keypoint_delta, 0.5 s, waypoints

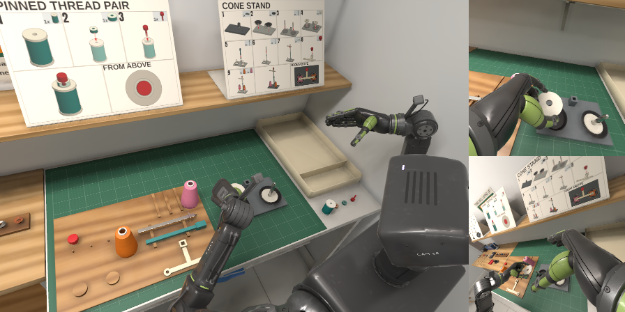R 396 499 657, -83 42 -38, -42 0 91, 96, tips 15 -12 123, 21 106 124, 4 106 125, -13 107 122, -28 104 102. L 104 734 576, 43 74 51, 76 1 -65, 38, tips 15 -10 124, 15 -81 125, 7 -45 63, -10 -43 56, -22 -42 51. Base. Camera 1681, 10 70 71, 99 -14 0

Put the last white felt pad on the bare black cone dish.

R500500500t500500500i500500500m500500500r500500500l500500500 L522521527493499504519499488t501484498i501515498m500501500r500500500l501500500 B500500500
